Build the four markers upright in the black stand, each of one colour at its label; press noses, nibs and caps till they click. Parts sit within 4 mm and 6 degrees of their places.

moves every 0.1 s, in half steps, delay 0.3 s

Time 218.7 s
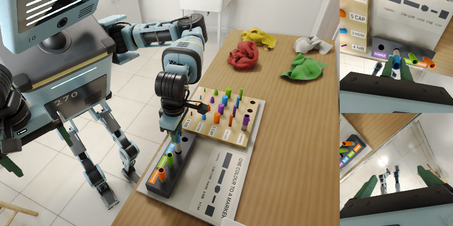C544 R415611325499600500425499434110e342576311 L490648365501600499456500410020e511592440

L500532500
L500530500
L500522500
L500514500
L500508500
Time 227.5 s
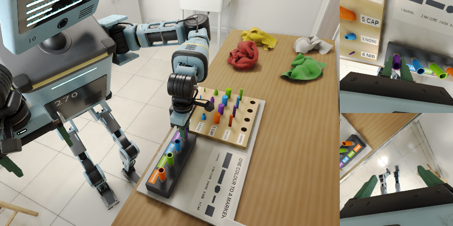C544 R415611325500600500425499434110e342577311 L496659378501600499456500410020e517598454

hold
hold
hold
L500496500
L500486500e498488501
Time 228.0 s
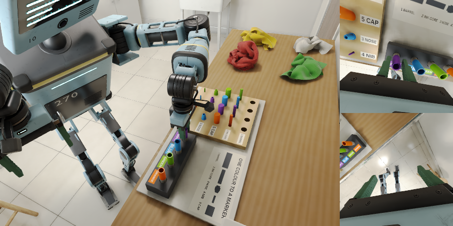C544 R415611325499600500425499434110e342577311 L496659378501600499456500410030e517598454

L500472500e496480497
L499454498e496476502
L501442502e497474506
L515448508
L535466515
L563484528
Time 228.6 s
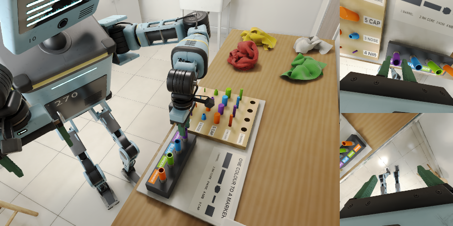C544 R415611325499600500425499434110e342577311 L496654378501600499456500410030e516594454

L583494537500500500495
L592504541
L597510541e505508538
L596516539e504510532
L592520537e503512526
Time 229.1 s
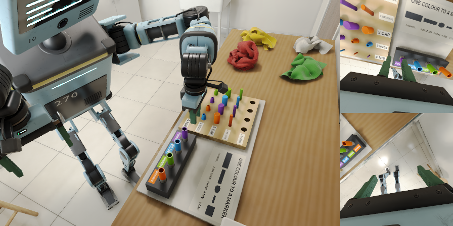C544 R415611325500600500425500434110e342577311 L509645383501600499456500410025e517593461

L585526536
L576526532
L553526522
L527522513
L509510504
